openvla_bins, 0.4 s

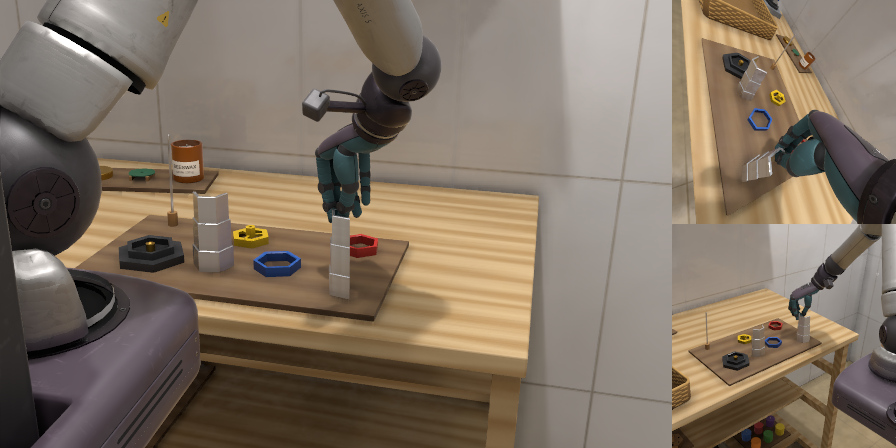R 4 -14 1042, -1 94 35, -52 -31 80, 0, tips 15 40 124, 20 54 126, 4 54 125, -13 48 121, -28 50 110. Camera 469, 1 -94 -35

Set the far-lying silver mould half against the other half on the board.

119 101 146 128 182 148 0 128 127 128 128 128 128 128 128 128 128 128 128 128 128 128
